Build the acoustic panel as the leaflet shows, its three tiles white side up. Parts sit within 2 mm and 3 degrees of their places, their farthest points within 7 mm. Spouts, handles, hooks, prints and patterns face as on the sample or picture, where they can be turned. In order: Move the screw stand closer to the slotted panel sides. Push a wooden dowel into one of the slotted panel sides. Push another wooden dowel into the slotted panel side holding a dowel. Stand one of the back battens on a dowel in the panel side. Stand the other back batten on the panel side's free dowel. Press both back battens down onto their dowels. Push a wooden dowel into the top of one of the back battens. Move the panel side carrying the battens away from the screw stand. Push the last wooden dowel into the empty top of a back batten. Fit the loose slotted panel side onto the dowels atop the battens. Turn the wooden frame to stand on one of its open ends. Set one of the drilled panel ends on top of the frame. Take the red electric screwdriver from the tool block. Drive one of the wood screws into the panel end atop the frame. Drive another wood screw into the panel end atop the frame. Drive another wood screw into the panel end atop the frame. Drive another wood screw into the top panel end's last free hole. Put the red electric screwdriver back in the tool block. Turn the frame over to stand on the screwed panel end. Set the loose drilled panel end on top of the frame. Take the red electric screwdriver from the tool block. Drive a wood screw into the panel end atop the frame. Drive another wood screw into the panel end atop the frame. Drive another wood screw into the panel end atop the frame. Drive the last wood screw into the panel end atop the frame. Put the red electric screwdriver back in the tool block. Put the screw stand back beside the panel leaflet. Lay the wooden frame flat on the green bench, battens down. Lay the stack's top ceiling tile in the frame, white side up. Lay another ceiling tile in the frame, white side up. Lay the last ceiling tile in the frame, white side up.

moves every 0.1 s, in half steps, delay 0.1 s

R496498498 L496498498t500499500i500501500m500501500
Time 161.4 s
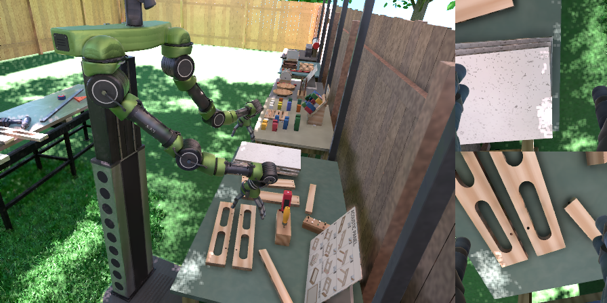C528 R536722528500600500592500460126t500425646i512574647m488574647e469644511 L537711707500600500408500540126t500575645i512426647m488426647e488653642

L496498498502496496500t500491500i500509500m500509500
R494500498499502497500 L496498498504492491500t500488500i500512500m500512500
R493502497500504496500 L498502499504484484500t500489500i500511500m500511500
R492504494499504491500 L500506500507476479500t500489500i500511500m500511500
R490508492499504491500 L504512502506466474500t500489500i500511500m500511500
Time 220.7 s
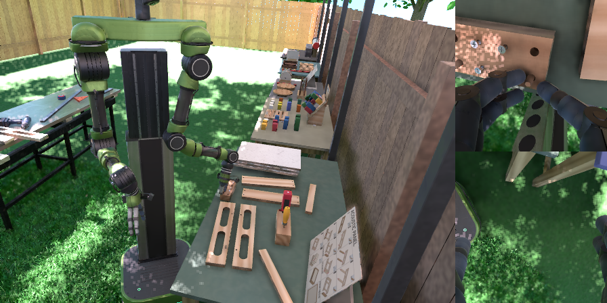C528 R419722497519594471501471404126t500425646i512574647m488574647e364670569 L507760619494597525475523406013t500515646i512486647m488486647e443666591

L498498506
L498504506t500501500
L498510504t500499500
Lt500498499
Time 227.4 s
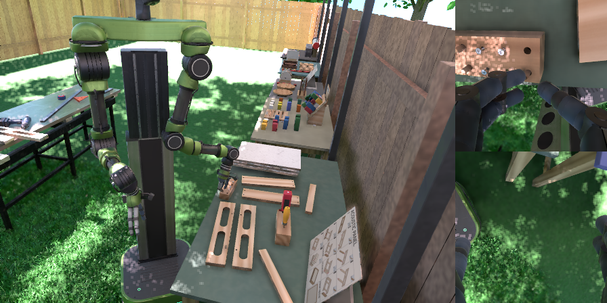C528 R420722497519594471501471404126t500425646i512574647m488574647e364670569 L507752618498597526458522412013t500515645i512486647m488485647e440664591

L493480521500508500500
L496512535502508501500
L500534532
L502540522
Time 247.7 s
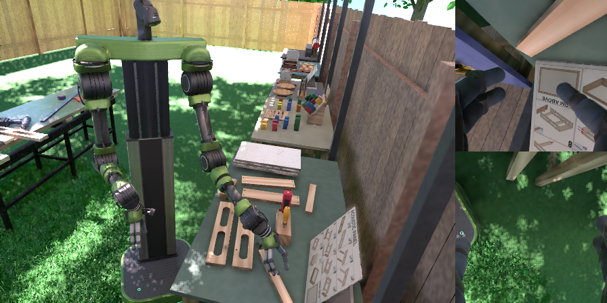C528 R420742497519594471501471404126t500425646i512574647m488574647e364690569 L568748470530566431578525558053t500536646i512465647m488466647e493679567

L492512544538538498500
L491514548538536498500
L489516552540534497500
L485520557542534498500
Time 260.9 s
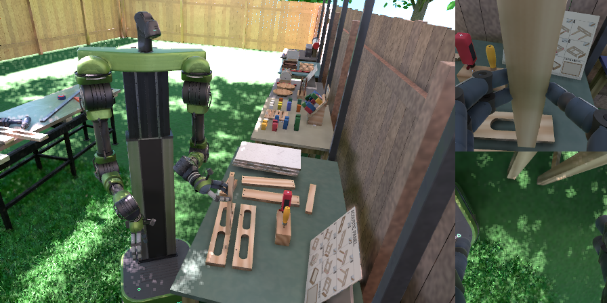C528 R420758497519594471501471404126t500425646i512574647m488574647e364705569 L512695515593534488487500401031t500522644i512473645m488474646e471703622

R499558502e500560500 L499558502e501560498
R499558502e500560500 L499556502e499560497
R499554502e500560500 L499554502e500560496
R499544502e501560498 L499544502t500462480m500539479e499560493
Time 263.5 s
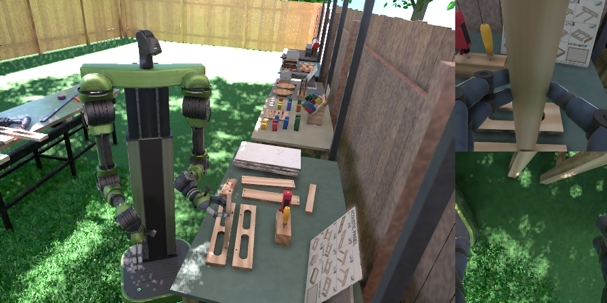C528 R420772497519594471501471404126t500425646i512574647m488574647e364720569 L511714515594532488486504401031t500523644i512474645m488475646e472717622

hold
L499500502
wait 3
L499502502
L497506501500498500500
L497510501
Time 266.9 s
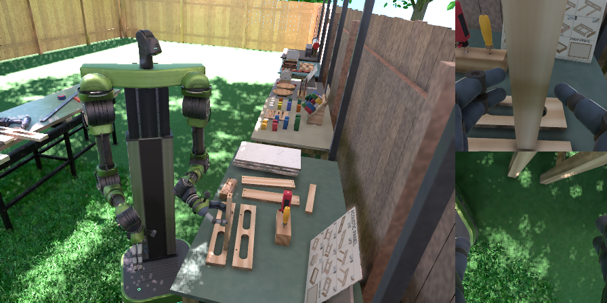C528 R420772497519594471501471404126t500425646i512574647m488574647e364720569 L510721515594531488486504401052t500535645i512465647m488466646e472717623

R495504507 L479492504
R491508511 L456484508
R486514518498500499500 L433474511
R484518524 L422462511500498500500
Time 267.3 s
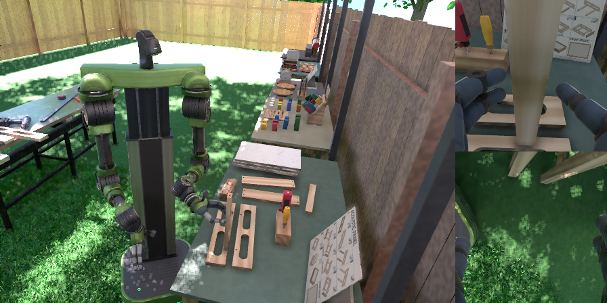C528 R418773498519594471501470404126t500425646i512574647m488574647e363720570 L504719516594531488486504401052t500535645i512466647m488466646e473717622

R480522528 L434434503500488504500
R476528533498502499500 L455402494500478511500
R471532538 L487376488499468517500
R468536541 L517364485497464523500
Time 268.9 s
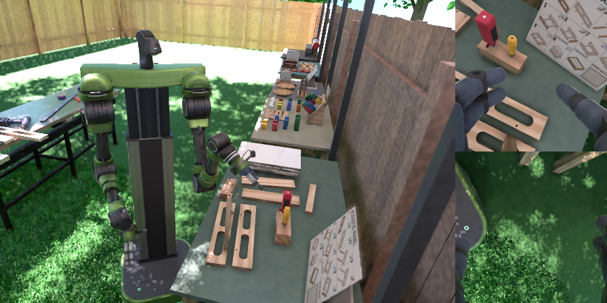C528 R402791519519593470500470405126t500425646i512574647m488574647e351716593 L545678520565576509526490404052t500535645i512466647m488466646e485712569

R489506511 L528504510
L511502505495498507500
hold
hold
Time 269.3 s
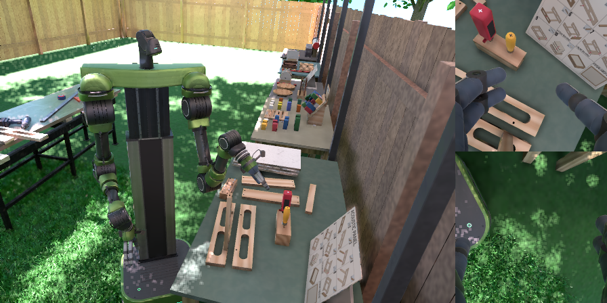C528 R401792520519594471501471404126t500425646i512574647m488574647e350716594 L548679520560580507528488405052t500535645i512466647m488466646e489711569

L498498504
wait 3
R502500501
hold
hold
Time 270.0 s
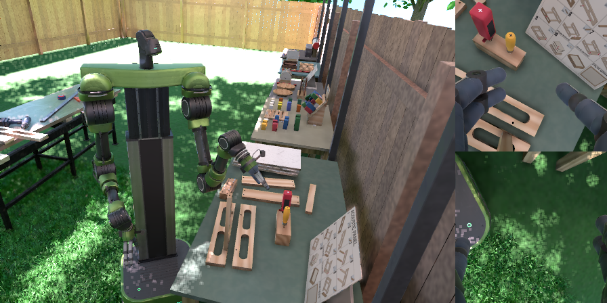C528 R401792520519594471501471404126t500425646i512574647m488574647e350716594 L548679521560580507528488405052t500535645i512466647m488466646e489712569

R500498500
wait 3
B500500501
B501499508
B502497520
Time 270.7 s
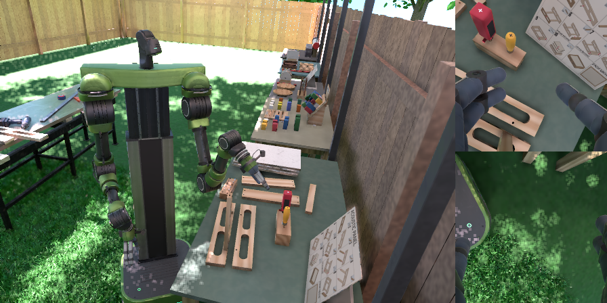C528 R402792520519594471501471404126t500425646i512574647m488574647e350716593 L549679521560580508528488405052t500535645i512466647m488466646e489712570

B505495536
B506493550
B508491562
B509490570
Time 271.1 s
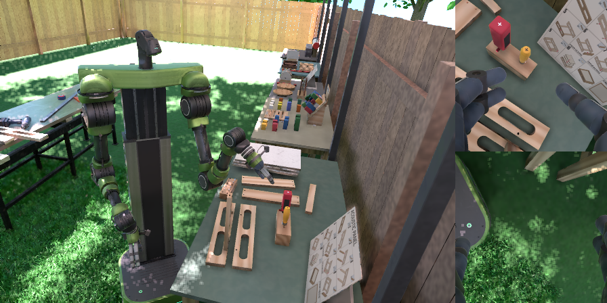C528 R413792516523594475516471406126t500425646i512574647m488574647e351716582 L558679540558580517543488410052t500535645i512466647m488466646e491712577

B510490576
B510490578
B509490576
B509490570
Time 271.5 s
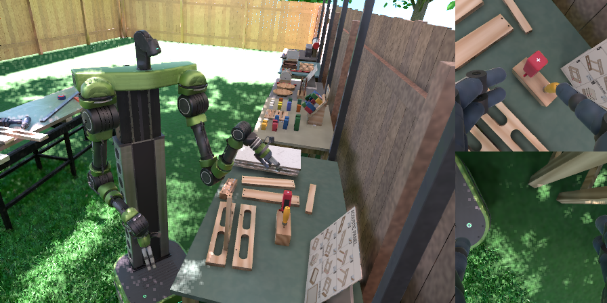C528 R427792514528594480534471411126t500425646i512574647m488574647e354716565 L565679565554580527559488420052t500535645i512466647m488466646e492712590

B508491562
B507493551
B505495538
B503497523
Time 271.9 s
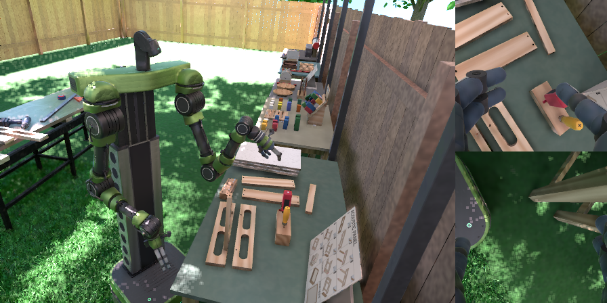C528 R439792514531594484547471417126t500425646i512574647m488574647e359716553 L568679585549580535570488430052t500535645i512466647m488466646e492712599

hold
hold
hold
hold
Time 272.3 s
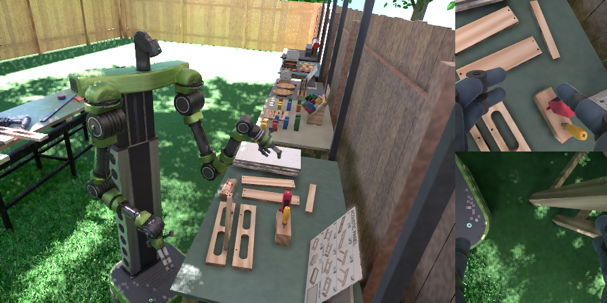C528 R440792514531594485548471417126t500425646i512574647m488574647e360716552 L568679588548580536572488431052t500535645i512466647m488466646e492712600

hold
hold
R497506501 L497504501
R497518501e500518500 L497516501e500518500
R497534501e500536500 L497534501e500536500
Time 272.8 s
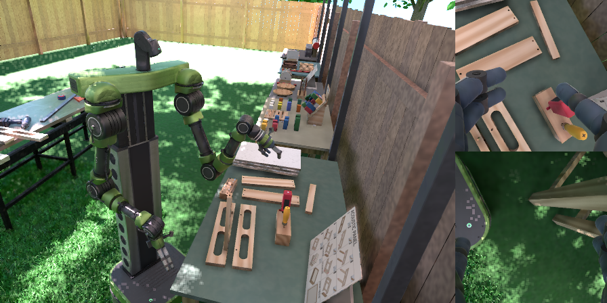C528 R440792514531594485548471417126t500425646i512574647m488574647e360716552 L568679587548580536572488431052t500535645i512466647m488466646e491712600

R499552502e501552498 L497552501e497552501
R500564500e503558499 L497564501e494560504
R500568500e503560499 L497568501e491562505
R500566500e503560499 L497564501e494562504
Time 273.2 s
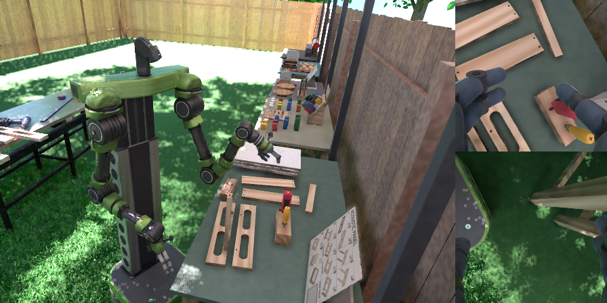C528 R440802514531594485548471417126t500425646i512574647m488574647e360724552 L568689587548580536572488431052t500535645i512466647m488466646e490720601

R497560501e500560500 L497560501e497560501
R497558501e500560500 L499556502e503558499
R497558501e500560500 L499558502e503560499
R500560500e500562500 L499560502e500560500
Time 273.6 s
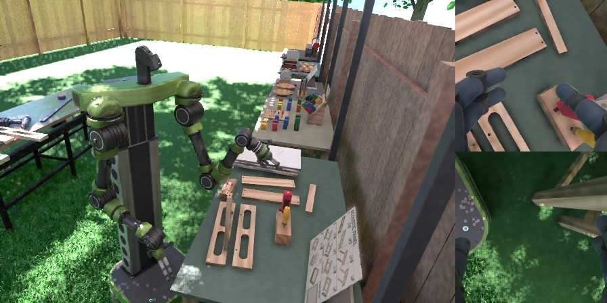C528 R440810514531594485548471417126t500425646i512574647m488574647e360733552 L568697587548580536572488431052t500535645i512466647m488466646e490729601

R500558500e500562500 L497558501e500560500
R500556500e500560500 L497556501e503560499
R499548502e499560502 L497548501e509556493
R497536501e497548501 L497534501e512542492
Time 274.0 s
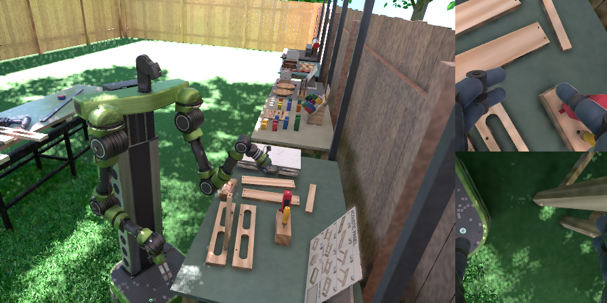C528 R440820514531594485548471417126t500425646i512574647m488574647e360742552 L568707588548580536571488431052t500535645i512466647m488466646e490738601

hold
hold
hold
hold
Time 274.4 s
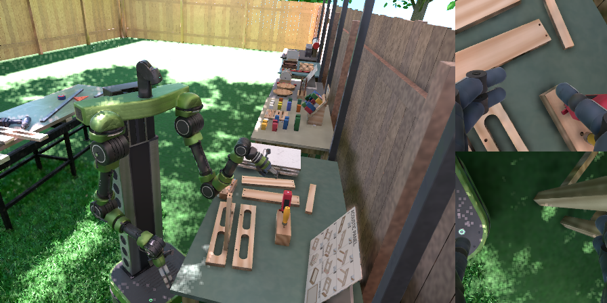C528 R440822514531594485548471417126t500425646i512574647m488574647e360746552 L568709588548580536572488431052t500535645i512466647m488466646e492741600

R500500500 L506502502496496505500
L517508507490492509500
L543522516483486515500
L573538528477482519500
L600552537474480522500
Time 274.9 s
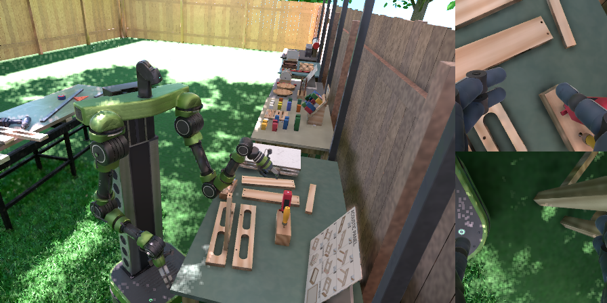C528 R440822514531594485548471417126t500425646i512574647m488574647e360746552 L571710588543584534575488435052t500535645i512466647m488466646e496740601

L614562543474480522500
L622566546476482522500
L624570547476482521500
L625572547477484519500
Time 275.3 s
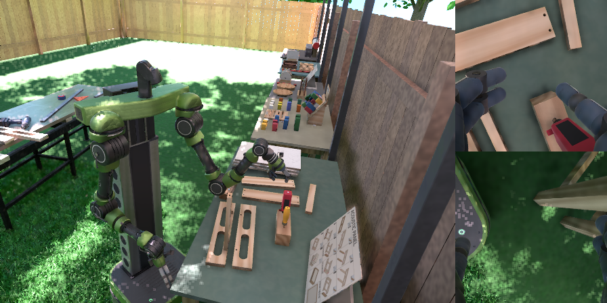C528 R440822514531594485548471417126t500425646i512574647m488574647e360746552 L588720594529592526583490445052t500535645i512466647m488466646e505736606

L625574547478484517500
L625574547478484517500
L624576547479484515500
L622578546479484515500
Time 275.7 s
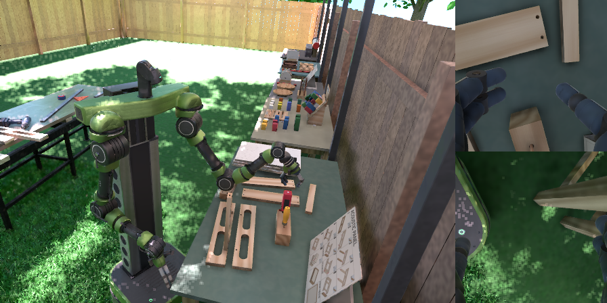C528 R440822514531594485548471417126t500425646i512574647m488574647e360746552 L607731601517597518588493453052t500535645i512466647m488466646e515730611

L620582545481484516500
L616586544481484516500
L612590542481484516500
L598594536481486514500
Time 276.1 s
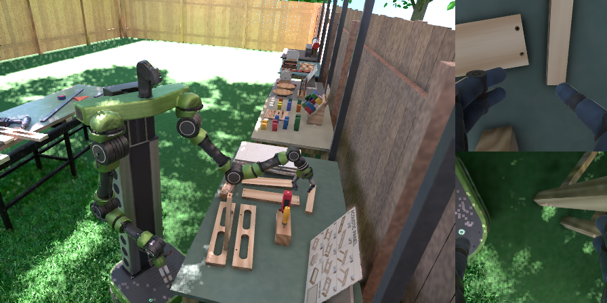C528 R440822514531594485548471417126t500425646i512574647m488574647e360746552 L625744608507599508592497461052t500535645i512466647m488466646e526720615

L581596529485488511500
L554586520489492506500
L530570510
L511546505
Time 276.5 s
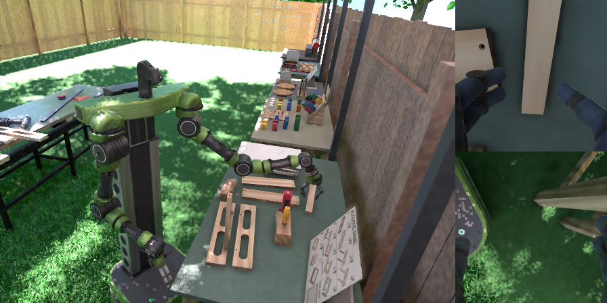C528 R440822514531594485548471417126t500425646i512574647m488574647e360746552 L638759612500600500595501468052t500535645i512466647m488466646e535711618

hold
hold
hold
hold
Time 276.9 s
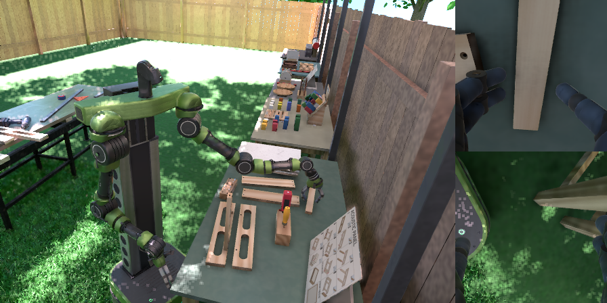C528 R440822514531594485548471417126t500425646i512574647m488574647e360746552 L638763612500600500595500468052t500535645i512466647m488466646e535710618

hold
L496512498
L497528497
L497542497
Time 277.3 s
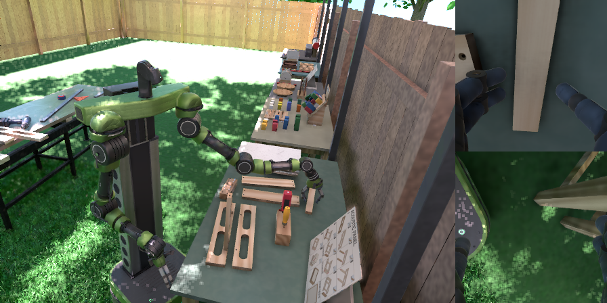C528 R440822514531594485548471417126t500425646i512574647m488574647e360746552 L638764612500600500595500468052t500535645i512466647m488466646e535711618

L496542498
L498530499
L497516501500500500500
hold
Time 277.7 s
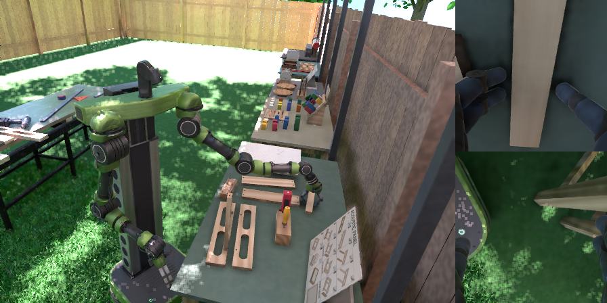C528 R440822514531594485548471417126t500425646i512574647m488574647e360746552 L638770612500600500595500468052t500535645i512466647m488466646e535710618

hold
Li500499500
hold
Lt500496500i500504500m500504500
Lt500488500i500512500m500512500
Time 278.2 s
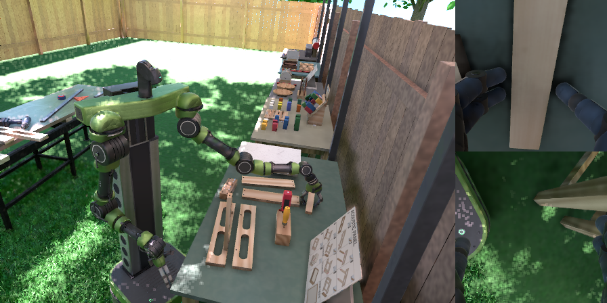C528 R440822514531594485548471417126t500425646i512574647m488574647e360746552 L638770612500600500595500468051t500535645i512466646m488466646e535710618

hold
Lt500499500i500501500m500501500
Lt500484495i500512497m500512497
Lt500468485i500525491m500525491
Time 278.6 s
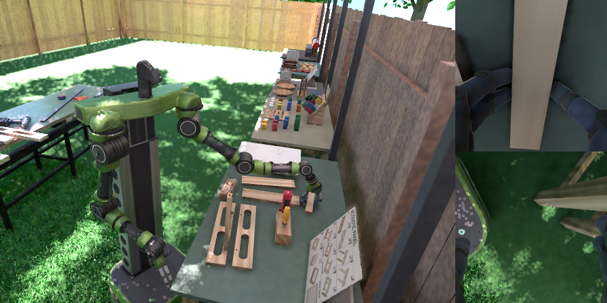C528 R440822514531594485548471417126t500425646i512574647m488574647e360746552 L638770612500600500595500468033t500524645i512474646m488474646e535710618

L496500498t500459476i500534485m500534485
Li500534485m500534485
Lt500462478i500536484m500536484
Lt500463479
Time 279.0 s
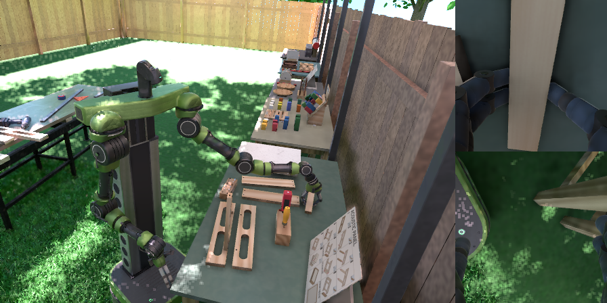C528 R440822514531594485548471417126t500425646i512574647m488574647e360746552 L638770612500600500595500468031t500522643i512474646m488474646e535710618

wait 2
L498480499
L498458499
L498432499
L497416501503502499500
L500410504510508496500
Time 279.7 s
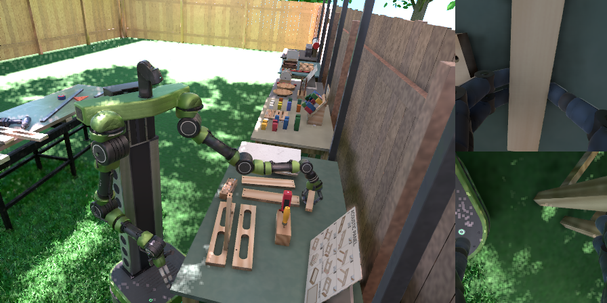C528 R440822514531594485548471417126t500425646i512574647m488574647e360746552 L638763612500600500595500468031t500522643i512474646m488474646e535710618

L505416509521514491500
L510434513529522486500
L511454515537526485500
L513470516539528484500
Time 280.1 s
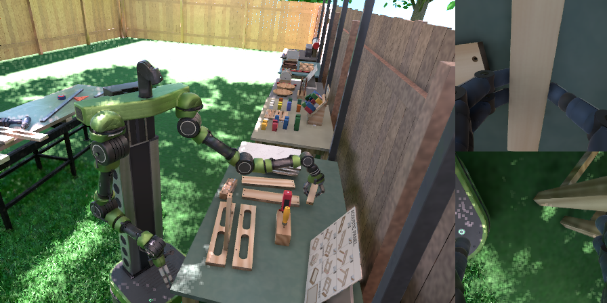C528 R440822514531594485548471417126t500425646i512574647m488574647e360746552 L640752614506599512591499459031t500522643i512474646m488474646e535710617

L514474514542528483500
L515474515542530483500
L516470513544530483500
L514468512544530483500
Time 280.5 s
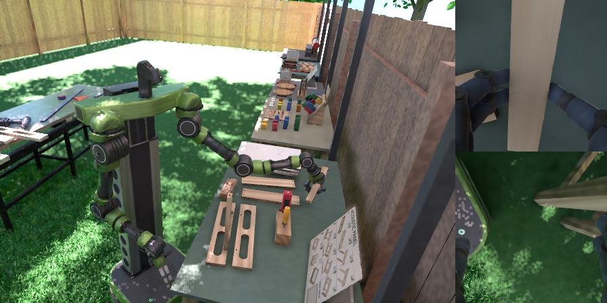C528 R440822514531594485548471417126t500425646i512574647m488574647e360746552 L643748617519592533583503444031t500522643i512474646m488474646e533713614

L513466510544528483500
L514462508544528483500
L515458506545528484500
L514456503545528484500
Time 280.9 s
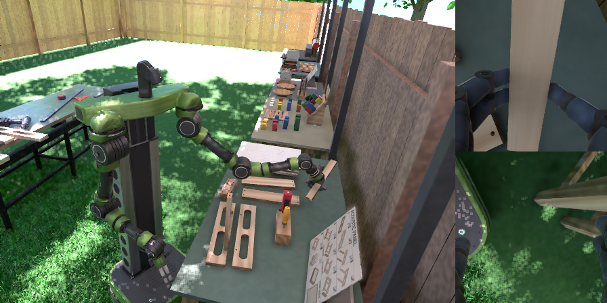C528 R440822514531594485548471417126t500425646i512574647m488574647e360746552 L646743619532581549574511434031t500522643i512474646m488474646e531715612

L512454503545526484500
L511450500545526486500t500464480
L510446498547526487500
L509444495547526487500
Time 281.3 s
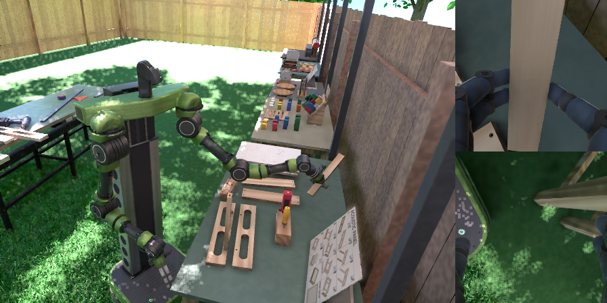C528 R440822514531594485548471417126t500425646i512574647m488574647e360746552 L648737619544567560567520428031t500522643i512474646m488474646e529717609

L508444492547524487500
L506442490547524487500
L503440486548524488500
L502438484548522488500
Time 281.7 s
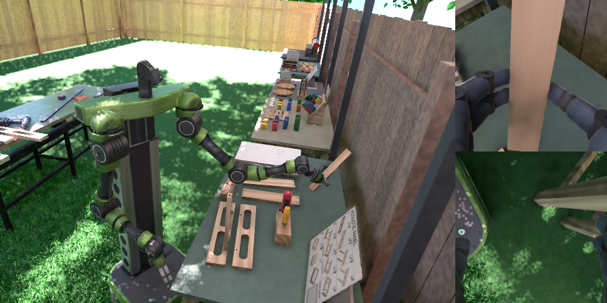C528 R440822514531594485548471417126t500425646i512574647m488574647e360746552 L650728618556548568559534427031t500522643i512474646m488474646e526720607

L499438482548522488500
L498434478548522488500
L497434475548522488500
L495434474548520488500
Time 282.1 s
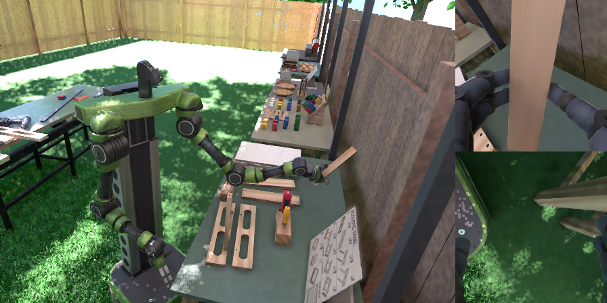C528 R440822514531594485548471417126t500425646i512574647m488574647e360746552 L650718615566527570553549431031t500522643i512474646m488474646e524722605

L493434471550520488500
L490432468550518488500
L488432465550518488500
L485434463550516488500
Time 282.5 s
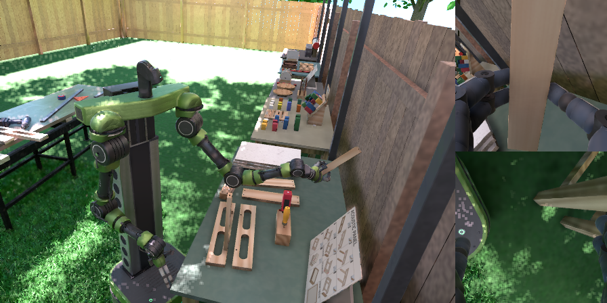C528 R440822514531594485548471417126t500425646i512574647m488574647e360746552 L650708611574505567550563440031t500522643i512474646m488474646e521724603

L484434461551516491500
L481434457551516491500
L479434457551514491500
L476436453552514489500t500464481i500536483m500537483
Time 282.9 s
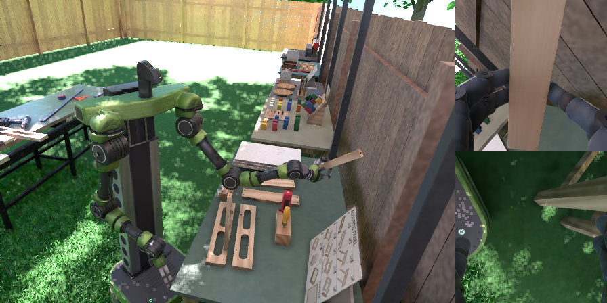C528 R440822514531594485548471417126t500425646i512574647m488574647e360746552 L648698604579484559548575454031t500522643i512474646m488474646e518726602

L474436453552512489500
L472438452551512491500
L470440451551510491500
L467444448551510491500
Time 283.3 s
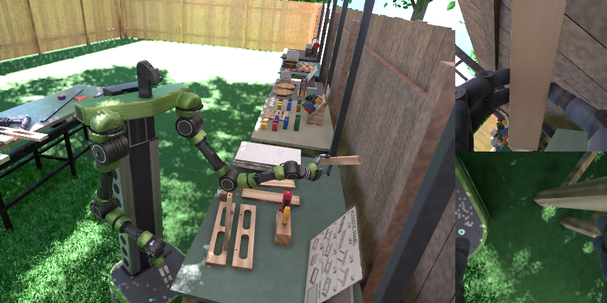C528 R440822514531594485548471417126t500425646i512574647m488574647e360746552 L644689597582466547550582473031t500522643i512475646m488474646e515728600

L466444447552510489500
L464446446553508492500
L462448445553506492500
L459450446553506492500
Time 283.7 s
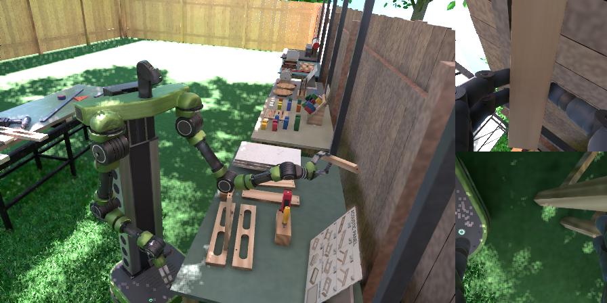C528 R440822514531594485548471417126t500425646i512574647m488574647e360746552 L640681588582452531553585494031t500523643i512475646m488474646e512730599

L457452446553504492500
L456456445553504492500
L456458445553502492500
L455460447552502489500
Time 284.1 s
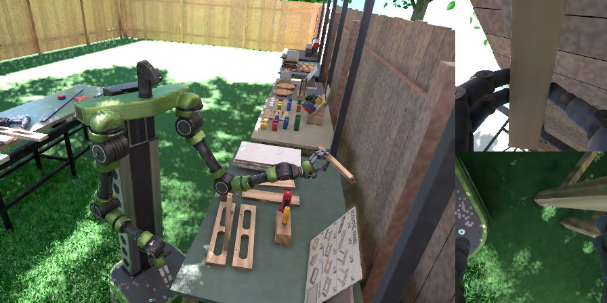C528 R440822514531594485548471417126t500425646i512574647m488574647e360746552 L634674580580442514556581516031t500523643i512475646m488475646e508732598

L455462447551502491500
L453466446553500492500
L452468448553498492500
L452470450553496492500
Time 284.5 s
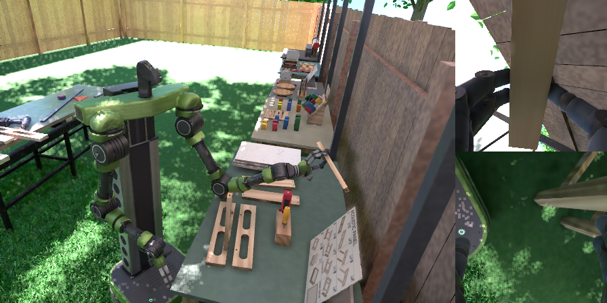C528 R440822514531594485548471417126t500425646i512574647m488574647e360746552 L627669571578437497559571537031t500523643i512475646m488475646e505734597

L449474451553496492500
L450476453553496492500
L451480456550494490500
L464486468537496494500
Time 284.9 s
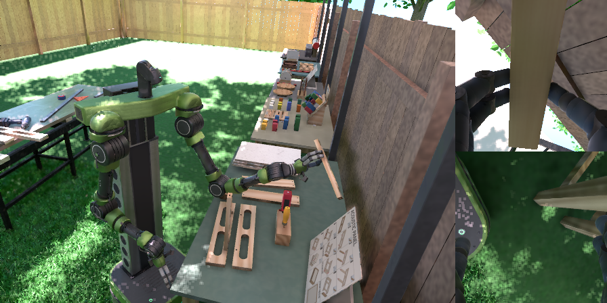C528 R440822514531594485548471417126t500425646i512574647m488574647e360746552 L619665562575437479561554558031t500523643i512475646m488475646e502736597

hold
L490494494
hold
hold
